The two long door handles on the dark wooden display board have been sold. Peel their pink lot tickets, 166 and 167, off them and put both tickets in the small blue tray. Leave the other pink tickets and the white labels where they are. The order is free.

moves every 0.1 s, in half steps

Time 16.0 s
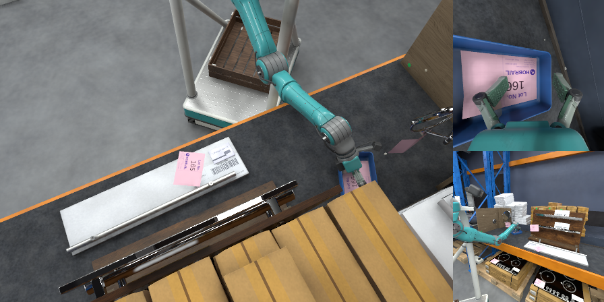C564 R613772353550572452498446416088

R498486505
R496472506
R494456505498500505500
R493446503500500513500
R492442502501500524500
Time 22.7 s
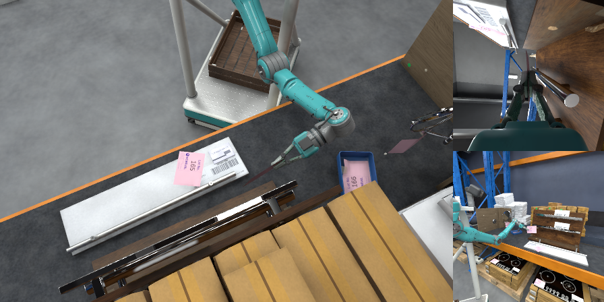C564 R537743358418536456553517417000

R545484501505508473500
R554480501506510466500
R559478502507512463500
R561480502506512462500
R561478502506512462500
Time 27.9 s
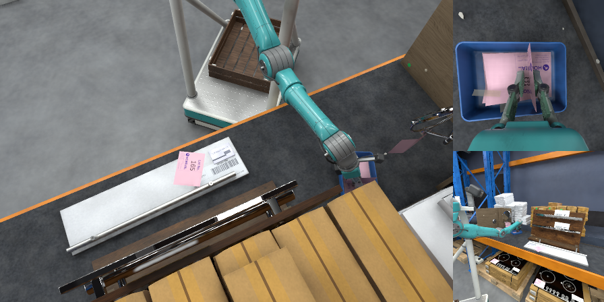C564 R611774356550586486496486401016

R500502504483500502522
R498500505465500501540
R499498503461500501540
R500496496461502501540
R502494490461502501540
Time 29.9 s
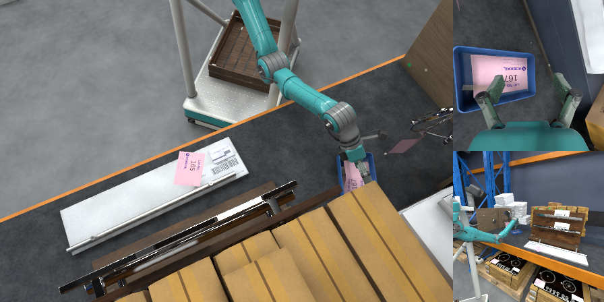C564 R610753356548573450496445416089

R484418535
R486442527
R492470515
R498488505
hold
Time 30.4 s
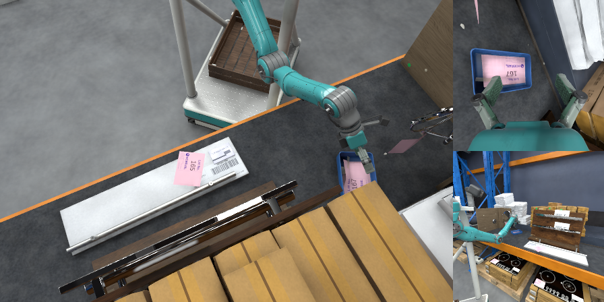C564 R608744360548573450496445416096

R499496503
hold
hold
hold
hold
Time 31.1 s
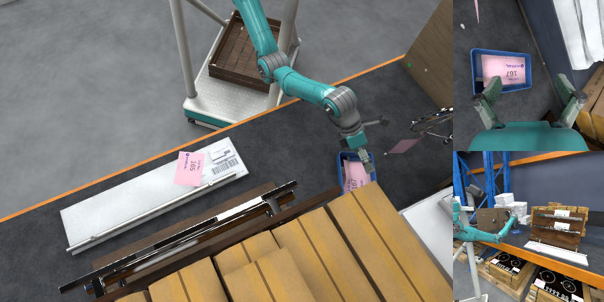C564 R607744360548573450496445416096

done
